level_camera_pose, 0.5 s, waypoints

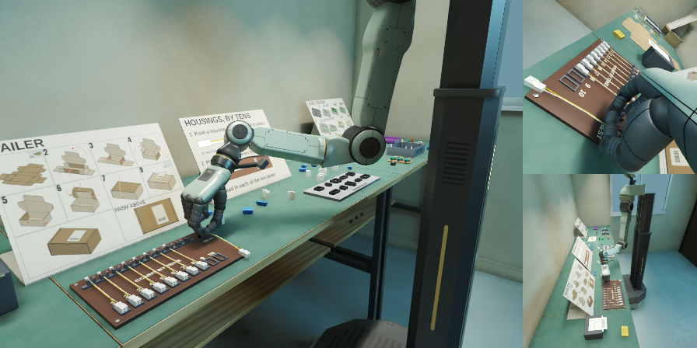R -139 355 758, -6 100 -8, -63 -10 -77, 0, tips 23 50 129, 27 63 131, 8 54 76, -13 52 68. Base. Camera 1157, 0 26 96, 100 2 0
R465589440494600492437490423000t500500500i500500500m500500500r500500500 B500500500

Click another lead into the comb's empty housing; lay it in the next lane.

Rt501511494i500490494m500499501r500499500
